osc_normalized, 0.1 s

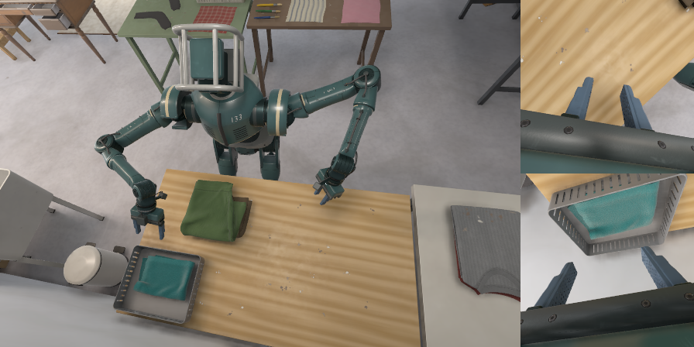R 545 -251 1055, 58 -12 -81, 8 99 -9, 90. L 312 398 1035, 25 -25 -94, -85 -52 -8, 39. Base. Camera 694 328 2035, -41 -17 -90, -15 98 -11

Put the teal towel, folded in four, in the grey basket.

[-0.086, -0.033, 0.018, 0.009, 0.022, 0.007, -0.64, -0.004, -0.002, 0.009, 0.000, 0.000, 0.000, 0.23, 0.000, 0.000, 0.000]
